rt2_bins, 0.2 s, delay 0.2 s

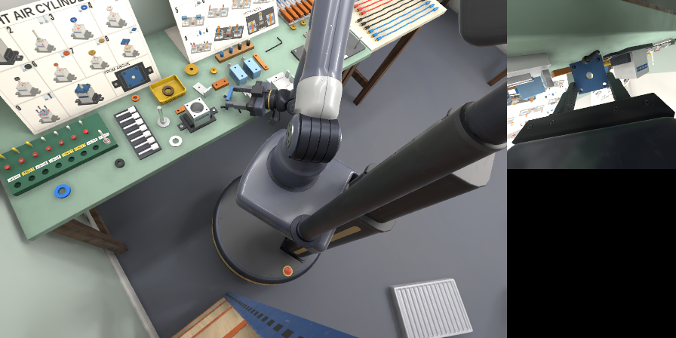R 355 -122 846, 91 26 -31, -28 96 0, 58. Base. Camera 76 396 1608, 10 -40 -91, -85 -52 13

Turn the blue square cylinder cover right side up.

0 131 129 128 128 128 128 144 128 128 128
